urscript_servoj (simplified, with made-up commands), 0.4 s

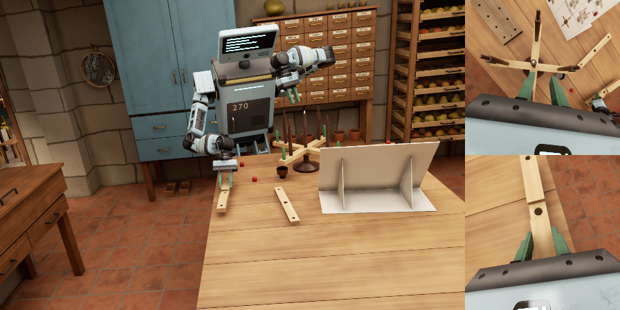R joints 61 22 -33 85 11 -79 -136, 661 -269 840, 59 -18 -79, -28 -96 1, 35. L joints 140 28 -94 102 -89 97 -81, 518 136 1152, 37 19 -91, 47 -88 1, 30. Torso joints 438. Base. Camera 2129 -456 1567, -92 15 -36, 20 97 -11
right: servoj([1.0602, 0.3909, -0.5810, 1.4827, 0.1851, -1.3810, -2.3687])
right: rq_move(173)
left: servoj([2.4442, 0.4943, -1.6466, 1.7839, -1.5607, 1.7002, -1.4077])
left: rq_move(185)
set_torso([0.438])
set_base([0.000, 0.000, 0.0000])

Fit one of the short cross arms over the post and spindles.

right: servoj([1.1196, 0.4034, -0.5650, 1.5543, 0.2213, -1.4941, -2.3849])
right: rq_move(254)
left: servoj([2.4473, 0.4946, -1.6449, 1.7841, -1.5593, 1.7023, -1.4078])
set_torso([0.437])
set_base([0.000, 0.000, -0.0001])
